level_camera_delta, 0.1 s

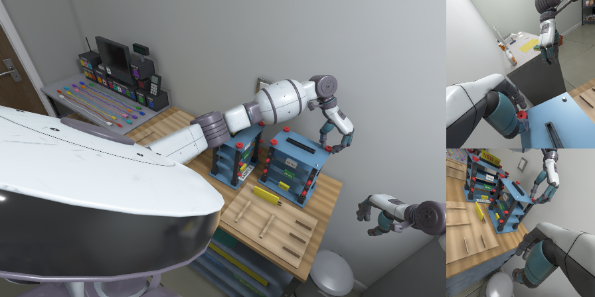R 523 693 415, 0 100 1, -3 -1 100, 31, tips 22 32 153, 33 84 154, 9 83 154. L 469 619 718, -1 100 0, -85 0 53, 22, tips 23 -34 153, 34 -77 155, 8 -76 154. Base. Camera 890, 3 67 74, 100 -5 0

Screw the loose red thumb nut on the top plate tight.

R500500500500500500499t500500500i500500500m500500500 L499500500500473500514t499507500i500491500m500490500 B500500500
